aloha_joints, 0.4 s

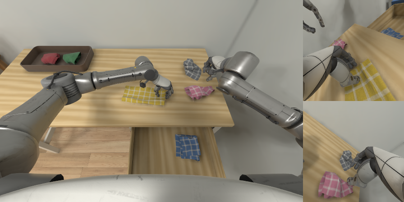R joints 25 55 -34 127 22 -77 58, 611 -289 982, 17 0 -99, 99 0 17, 36, tips 14 25 134, 25 77 135, 7 77 135, -11 77 131. L joints 58 26 -69 91 80 -54 -29, 582 -67 838, 0 1 -100, 10 100 1, 33, tips 15 -26 134, 24 -75 136, 7 -76 136, -11 -76 132. Torso joints 773. Base. Head 0 56. Camera 127 -2 1459, 56 0 -83, 0 -100 0
[1.016, 0.460, -1.209, 1.584, 1.394, -0.942, -0.508, 0.32, 0.015, -0.026, 0.134, 0.024, -0.075, 0.136, 0.007, -0.076, 0.136, -0.011, -0.076, 0.132, 0.428, 0.965, -0.596, 2.224, 0.386, -1.344, 1.016, 0.34, 0.014, 0.025, 0.134, 0.025, 0.077, 0.135, 0.007, 0.077, 0.135, -0.011, 0.077, 0.131, 0.773, 0.000, 0.000, 0.000, 0.001, 0.976]

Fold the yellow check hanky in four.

[1.012, 0.455, -1.211, 1.573, 1.395, -0.938, -0.517, 0.32, 0.015, -0.026, 0.134, 0.025, -0.076, 0.136, 0.007, -0.076, 0.135, -0.011, -0.076, 0.132, 0.429, 0.965, -0.597, 2.222, 0.387, -1.343, 1.016, 0.34, 0.014, 0.025, 0.134, 0.025, 0.076, 0.135, 0.007, 0.076, 0.135, -0.011, 0.077, 0.131, 0.772, 0.000, 0.000, 0.000, 0.001, 0.976]
